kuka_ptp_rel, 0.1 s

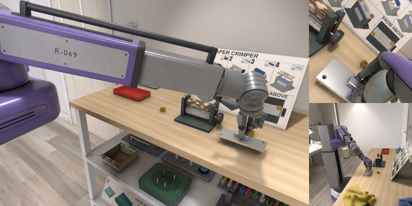R joints 58 77 168 34 -57 -65, 498 -534 50, 0 0 -100, 99 -12 0, 11, tips 15 35 122, 24 60 122, 6 60 123, -8 26 73, -16 30 59. Torso joints 713. Base. Camera -155 -558 421, 79 45 -41, 50 -87 1

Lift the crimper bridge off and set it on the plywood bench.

PTP_REL {A1 0.01, A2 -0.16, A3 1.2, A4 0.01, A5 -0.09, A6 0.06}
GRIP(0.0)
